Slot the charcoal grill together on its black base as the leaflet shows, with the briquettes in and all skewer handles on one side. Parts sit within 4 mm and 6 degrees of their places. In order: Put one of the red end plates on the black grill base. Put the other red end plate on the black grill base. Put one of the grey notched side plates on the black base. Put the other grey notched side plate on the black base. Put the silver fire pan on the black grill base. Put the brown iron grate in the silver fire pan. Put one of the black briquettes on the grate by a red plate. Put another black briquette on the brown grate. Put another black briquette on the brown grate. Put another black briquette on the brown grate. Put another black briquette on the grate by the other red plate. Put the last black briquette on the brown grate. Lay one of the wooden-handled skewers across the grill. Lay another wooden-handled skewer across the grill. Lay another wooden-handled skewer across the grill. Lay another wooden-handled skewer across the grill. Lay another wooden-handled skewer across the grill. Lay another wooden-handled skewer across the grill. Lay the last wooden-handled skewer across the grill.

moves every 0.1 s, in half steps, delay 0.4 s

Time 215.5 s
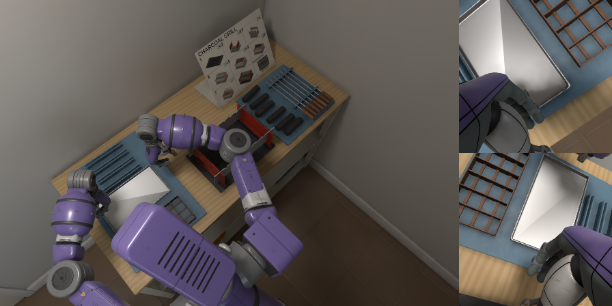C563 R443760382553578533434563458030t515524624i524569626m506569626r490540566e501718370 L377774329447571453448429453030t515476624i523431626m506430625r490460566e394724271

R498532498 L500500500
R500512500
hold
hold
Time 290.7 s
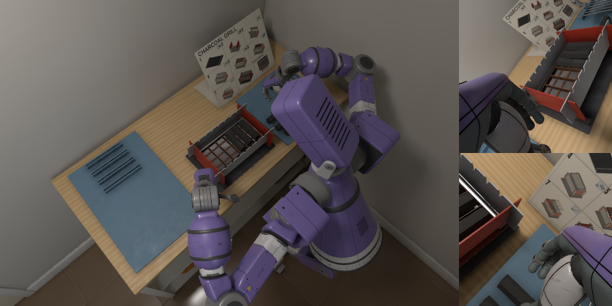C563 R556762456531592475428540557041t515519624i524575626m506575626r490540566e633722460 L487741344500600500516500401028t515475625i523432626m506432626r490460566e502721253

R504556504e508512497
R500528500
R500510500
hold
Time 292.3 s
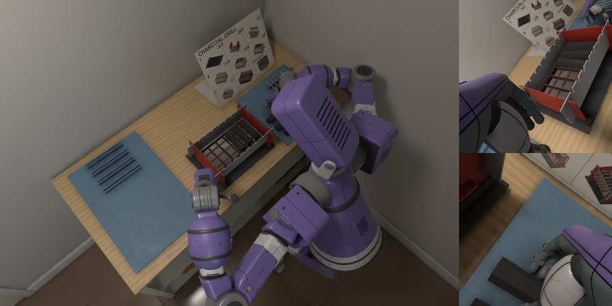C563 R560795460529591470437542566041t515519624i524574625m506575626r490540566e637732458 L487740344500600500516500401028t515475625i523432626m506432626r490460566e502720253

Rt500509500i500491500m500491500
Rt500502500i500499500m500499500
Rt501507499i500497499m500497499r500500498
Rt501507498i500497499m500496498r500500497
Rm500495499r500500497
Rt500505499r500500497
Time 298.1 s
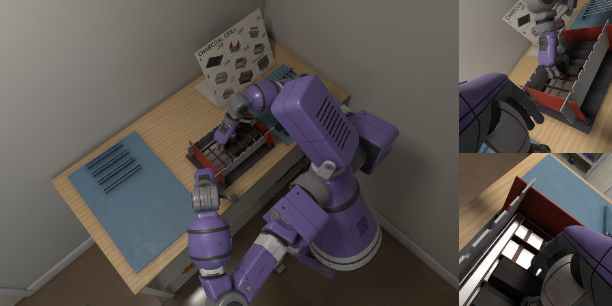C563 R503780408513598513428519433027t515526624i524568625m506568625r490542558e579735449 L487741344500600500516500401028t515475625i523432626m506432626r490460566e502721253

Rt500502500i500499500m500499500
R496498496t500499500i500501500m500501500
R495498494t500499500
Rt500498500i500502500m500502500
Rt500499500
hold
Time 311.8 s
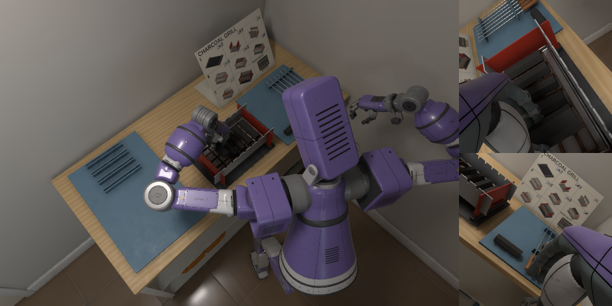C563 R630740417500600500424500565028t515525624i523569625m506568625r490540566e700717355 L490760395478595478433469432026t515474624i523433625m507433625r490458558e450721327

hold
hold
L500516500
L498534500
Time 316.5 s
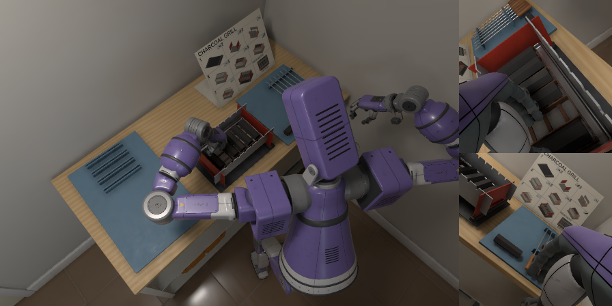C563 R630740417500600500424500565028t515525624i523569625m506568625r490540566e700717355 L491765397484597484432477430040t515480624i524426625m507425625r490460564e451722323

L575496543496462502500
L575500543496460502500
L575500543496460502500
L575500543496462500500e540482595
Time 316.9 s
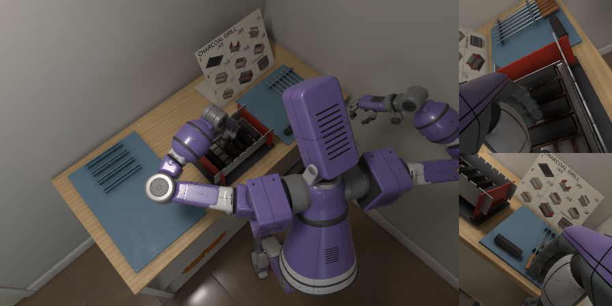C563 R630740417500600500424500565028t515525624i523569625m506568625r490540566e700717355 L505759404487596477452474416041t515481624i524425625m507425625r490460566e452720340

L575500543496462500500
L573500543496460500500
L575502543496460500500
L572502541496462500500
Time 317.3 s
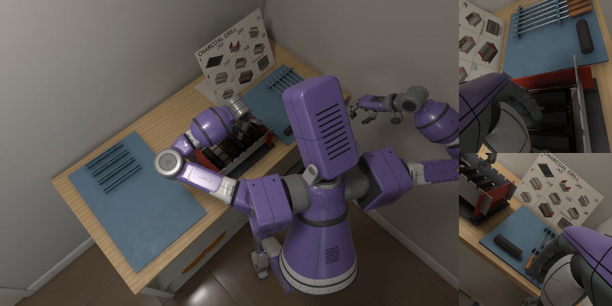C563 R630741417501600500424500565028t515525624i523569625m506568625r490540566e700717355 L521759413493595471477470407042t515481624i524425625m507425625r490460566e459718361

L574500541496462498500
L573500543496460498500
L573500543496460498500
L572500541496462498500e576486555
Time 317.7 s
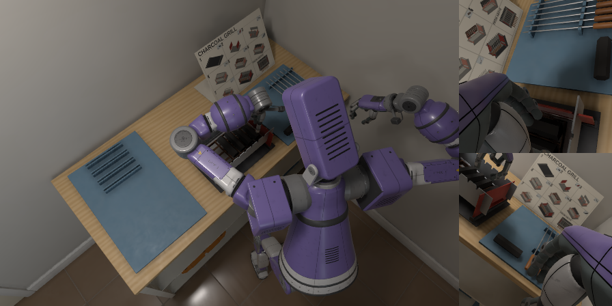C563 R630740417501600500424500565028t515525624i523569625m506568625r490540566e700717355 L537759421501594467503467406042t515481624i524425625m507425625r490460566e471716379

L572500539496462498500
L572502541496462498500
L572508541498462498500
L572516541498462496500
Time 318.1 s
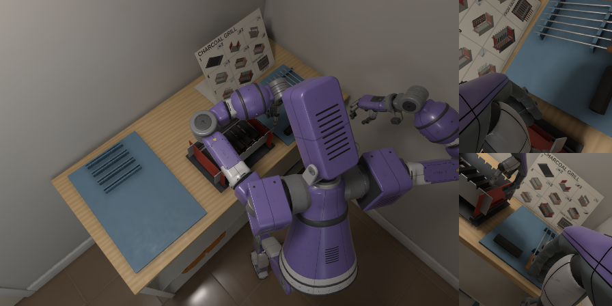C563 R630740417500600500424500565028t515525624i523569625m506568625r490540566e700717355 L553759430511593465529463412042t515481624i524425625m507425625r490460566e487714392

L570540539498464496500
L564564536498466496500
L547586525498476498500e552540515
L528592515500484498500e533542509
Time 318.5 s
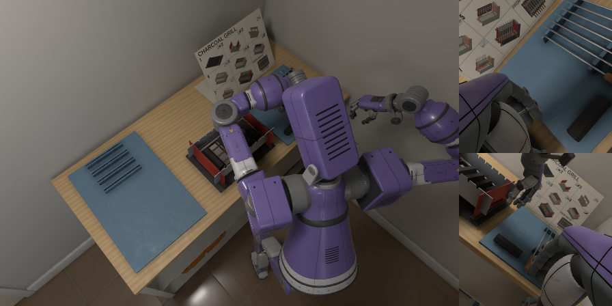C563 R630740417500600500424500565028t515525624i523569625m506568625r490540566e700717355 L568760438522592467551460424042t515481624i524425625m507425625r490460566e504714400

L513578507
L506556501
L500532500
hold
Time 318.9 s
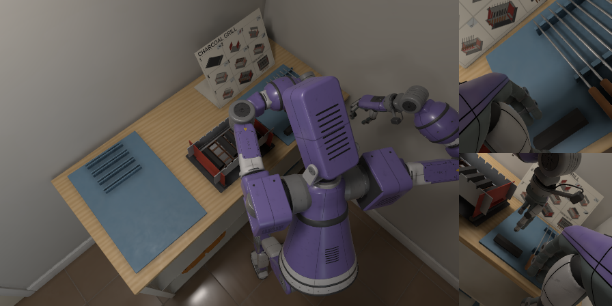C563 R630741417500600500424500565028t515525624i523569625m506568625r490540566e700717355 L579776444529591469564458436042t515481624i524425625m507425625r490460566e516722404

hold
hold
L500512500500498500500
L500524500
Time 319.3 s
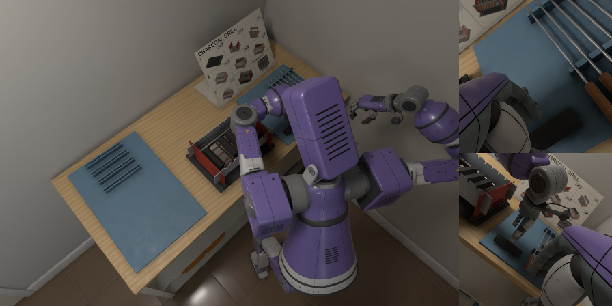C563 R630740417500600500424500565028t515525624i523569625m506568625r490540566e700717355 L580784444530591470564458436042t515481624i524425625m507425625r490460566e516726404

L500538500
L500542500
L500540498
L500530500
L500518500
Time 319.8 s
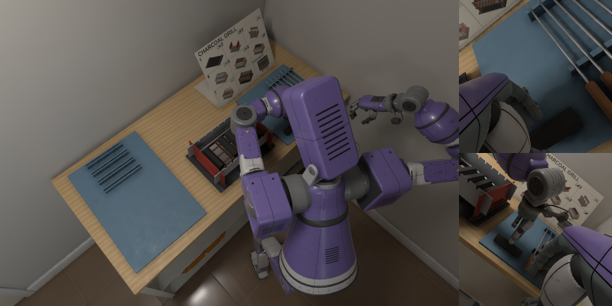C563 R630740417500600500424500565028t515525624i523569625m506568625r490540566e700717355 L580787444530591470565458437042t515481624i524425625m507425625r490460566e516729403

hold
Li500500501
hold
Lt500497500i500501501m499502500
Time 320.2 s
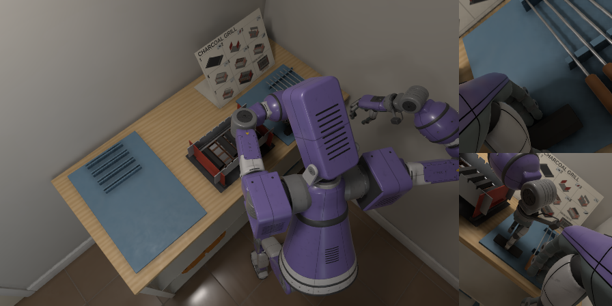C563 R630740417500600500424500565028t515525624i523569625m506568625r490540566e700717355 L580795444530591470565458437041t515481624i523425625m507425625r490460566e517732403

Lt500492500i500506500m499508500
Lt500496500i500505500m500505500
Lt500496500i500503500m500502500r500500499
Lt501494499i500503499m500502499r500500497
Li500503499
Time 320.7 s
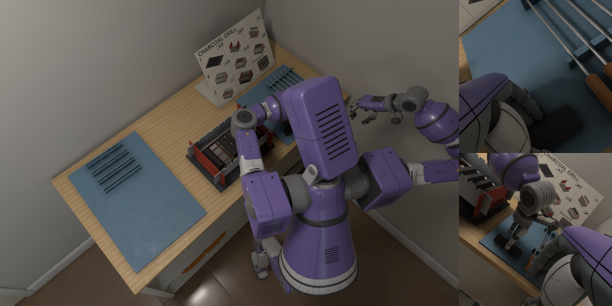C563 R630740417500600500424500565028t515525624i523569625m506568625r490540566e700717355 L579795444530591471565458436036t515478624i523427625m506428625r490460566e517732403

Lt500502500i500504500m500504500r500500502
Lt500499500i500500501m500500501r500500503
Lt500494499i500502500m500501500r500499500
Li500501499r500500497
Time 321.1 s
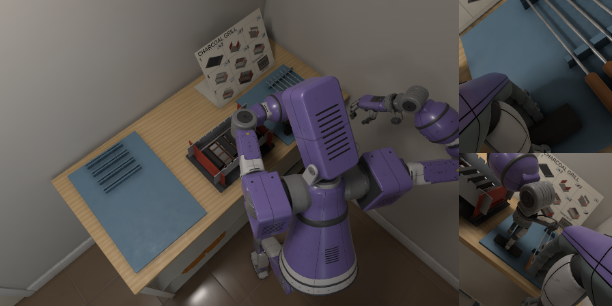C563 R630740417500600500424500565028t515525624i523569625m506568625r490540566e700717355 L580795444530591470565458437028t515474624i523431625m506431625r490460563e517732403

Lt500492499i500503499m500504499r500500497
Lt500494499r500500497
Lr500500497
hold
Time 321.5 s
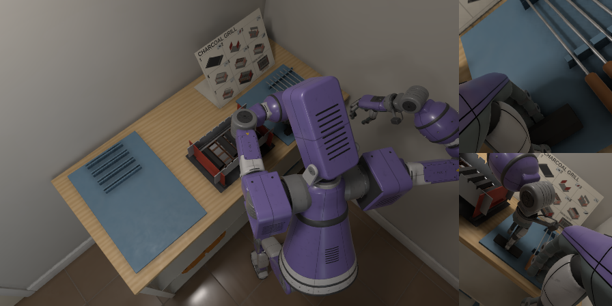C563 R630740417500600500424500565028t515525624i523569625m506568625r490540566e700717355 L580795444530591470565458437027t515474624i524432625m506431625r490459564e517732403

Lr500499497
L500496500
L500480500
L500458500e496472502
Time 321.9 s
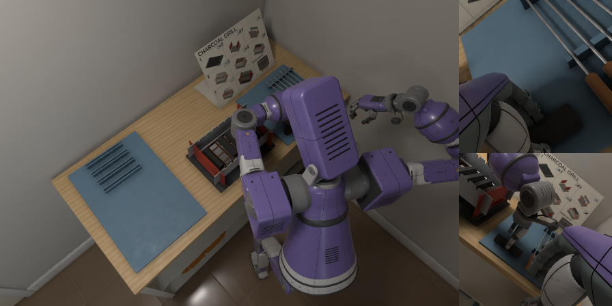C563 R630740417500600500424500565028t515525624i523569625m506568625r490540566e700717355 L580795444530591470565458437026t515473624i524432625m506432625r490459560e517732403

L500432500e494458503
L498410498500502500500e494450503
L489396495502506502500e490444501
L481396490502512504500t501494499r500499499e477442494
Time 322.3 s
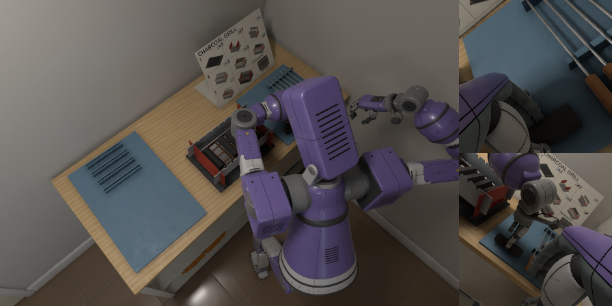C563 R630740417500600500424500565028t515525624i523569625m506568625r490540566e700717355 L579791444530591470565458437027t515473624i524432625m506432625r490458558e516730403

L464410481505520506500e463450490
L451428473509528507500e444456481
L441452468511534509500
L440476466511534509500
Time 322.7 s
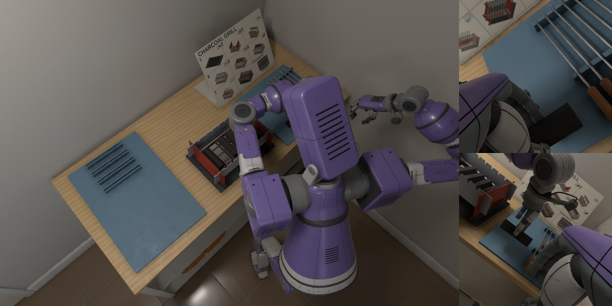C563 R630741417500600500424500565028t515525624i523569625m506568625r490540566e700717355 L577771443528591471562460433027t515473624i524432625m506432625r490458558e514719403

L438492466511536507500
L439496468511536507500
L439500468513534505500
L438500466513534505500
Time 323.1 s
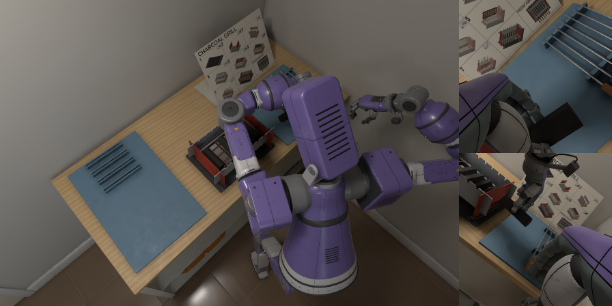C563 R630740417500600500424500565028t515525624i523569625m506568625r490540566e700717355 L566760437516595473548469418027t516473624i524432625m506432625r490457557e501712399

L438500464512536503500e422502443
L440498464512536503500e428502439
L436498464514536503500e424504427
L436500464514534501500
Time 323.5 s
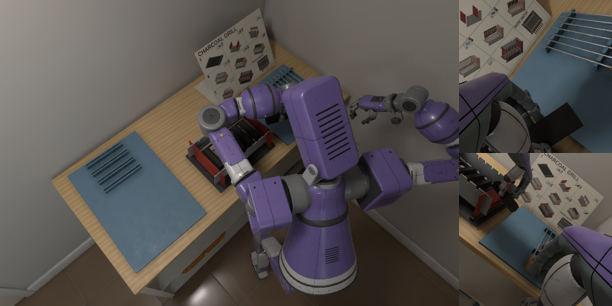C563 R630741417500600500424500565028t515525624i523569625m506568625r490540566e700717355 L552760430506598479526478406027t516473624i524432625m506432625r490457557e485713390

L436500464514534501500
L436500464514536501500
L436500466514536499500
L436500466512534497500
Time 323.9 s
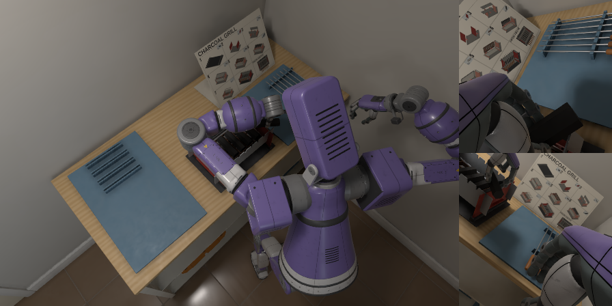C563 R630740417500600500424500565028t515525624i523569625m506568625r490540566e700717355 L539760424501599489502489401027t516473624i524432625m506432625r490457557e469714376

L436500464512534497500
L434498464514536495500
L434500464514536495500
L434500466514536495500
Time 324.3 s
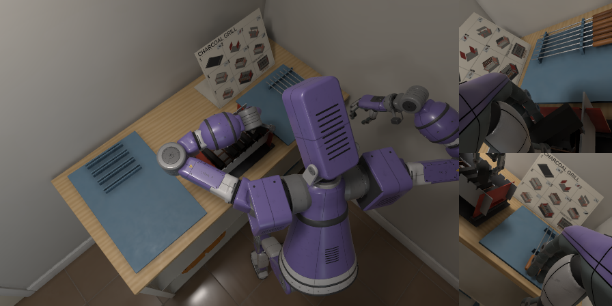C563 R630740417500600500424500565028t515525624i523569625m506568625r490540566e700717355 L526760417500600499477499403027t516474624i524432625m506432625r490457557e456718354

L434500466511534493500
L434502466511534493500
L437502468511534493500
L441502470509532493500
